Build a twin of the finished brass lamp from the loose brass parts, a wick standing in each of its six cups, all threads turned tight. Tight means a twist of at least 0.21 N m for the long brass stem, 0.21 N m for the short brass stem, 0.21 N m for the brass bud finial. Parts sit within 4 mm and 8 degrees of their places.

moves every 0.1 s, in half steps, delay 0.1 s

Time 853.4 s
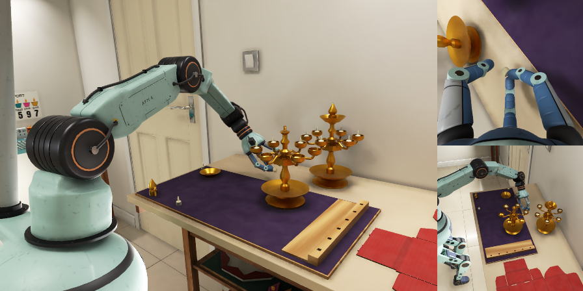C516 R541595509549581469431558543023t500460648i504501643m488506647e471504463

R453494498519502531500
R453494498517500532500
R454494495517500532500
R454496491519502531500
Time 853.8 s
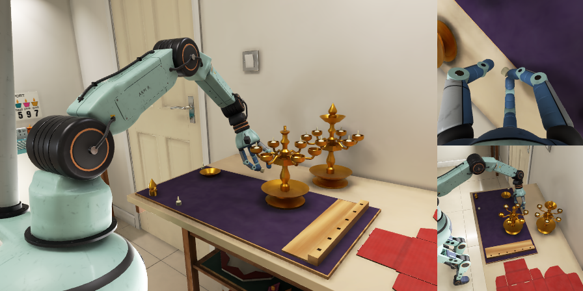C516 R529594509529594481420535550023t500460648i504501643m488506647e471493457

R455496488519502531500
R455498483519500531500
R456500481519500531500
R456500481517502532500
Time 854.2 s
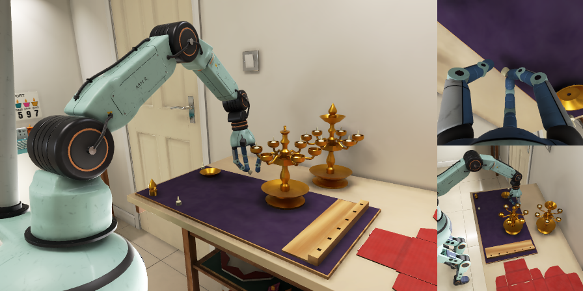C516 R519594506507600495416509553023t500460648i504501643m488506647e471485451

R458500480517500532500
R457502478519500531500
R459500479518502529500
R459502477516500530500
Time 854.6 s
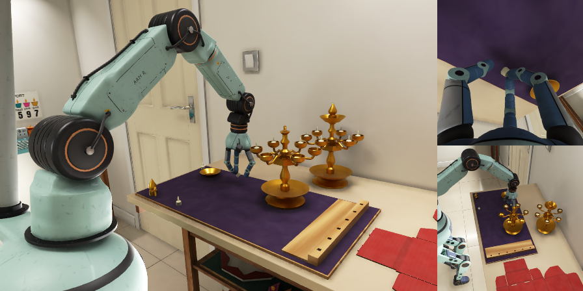C516 R508594502486599508417483553023t500460648i504501643m488506647e473480445

R457502478517500532500
R459504479518500529500
R463510482516500526500
R469516486512500521500
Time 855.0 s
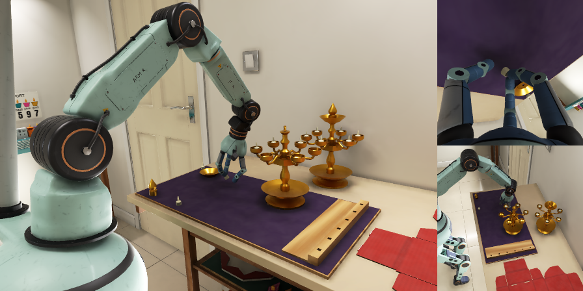C516 R499595498465592520423460549023t500460648i504501643m488506647e476479441

R483520492506500513500
R494518496
R499510498
Rt500500501
